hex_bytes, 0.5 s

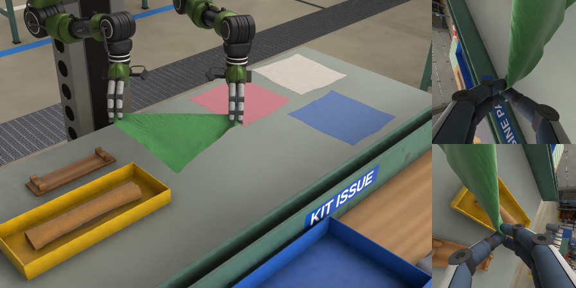R -256 720 1248, -1 68 -73, -1 -73 -68, 0, tips 0 -6 146, 12 3 147, -12 4 147. L 66 720 1245, -1 68 -73, 1 73 68, 0, tips 0 6 146, 12 -5 146, -12 -4 147. Base. Camera 1724, 1 54 84, 100 -2 0

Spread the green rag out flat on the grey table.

7FB5B67738877FD80FFFF800800800800800800800800800800A47776769806801FF2800800800800800800800800800800800800
